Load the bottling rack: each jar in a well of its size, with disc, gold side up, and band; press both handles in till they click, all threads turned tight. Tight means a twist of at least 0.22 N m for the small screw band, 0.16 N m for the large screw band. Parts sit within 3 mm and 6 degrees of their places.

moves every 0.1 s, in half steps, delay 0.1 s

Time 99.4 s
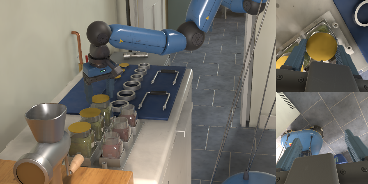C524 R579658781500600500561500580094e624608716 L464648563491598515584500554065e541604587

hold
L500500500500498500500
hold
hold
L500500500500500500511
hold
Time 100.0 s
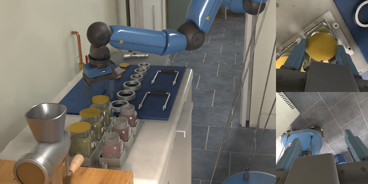C524 R579658781500600500561500580094e624608716 L464649563491598515584500555065e541604587

hold
hold
hold
hold
L502484498
L504470502500502500484
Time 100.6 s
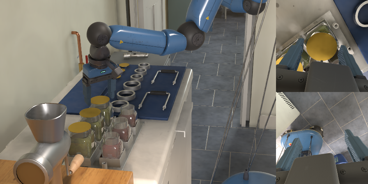C524 R579658781500600500561500580094e624608716 L464648563491598515584500555076e541604587

L504472532500510500500
L506482570500518498500
L504496600500522498500
L503510618502524498500
L503516622502526498500
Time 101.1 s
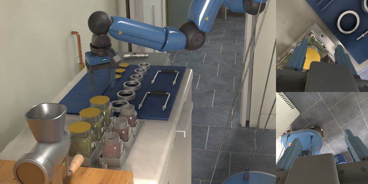C524 R579658781500600500561500580094e624608716 L465644580494599516591499542060e542606592

L503516622502526498500
L503516620502526500500
L503516620502524500500
L503516622500524500500
L503516622500524500500
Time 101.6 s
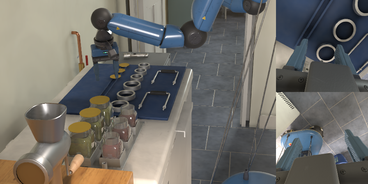C524 R578658781500600500561500580094e624608716 L466649614499599517598498519060e545608603

L503516620502524500500
L503516620502526500500
L503516620502526502500
L503516620502524502500
L504518614502522502500
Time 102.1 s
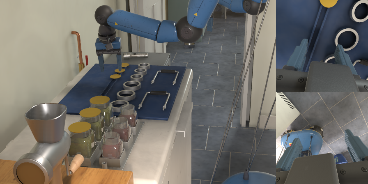C524 R578658781500600500561500580094e624608716 L467654649503599517600498494060e542606614

L502518602502520502500
L502514574502516502500
L499510546502510502500
L499504520
L500500504500502500500
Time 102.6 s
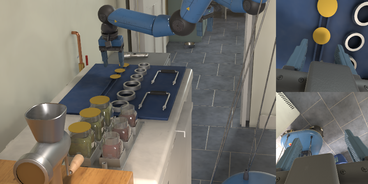C524 R578658781500600500561500580094e624608716 L468658670504599517598500479060e537602624

hold
hold
hold
hold
L500514502
L500528504
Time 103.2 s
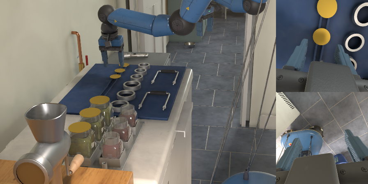C524 R579658781500600500561500580094e624608716 L468658670504599517598500479060e537602624

L502538506
L502542508
L502540508
L502530506
L502518504
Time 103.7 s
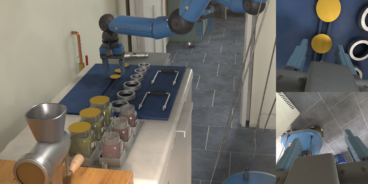C524 R578658781500600500561500580094e624608716 L468668672504599517598499479060e536601625

L500510502502500500483
L500506500
hold
hold
hold
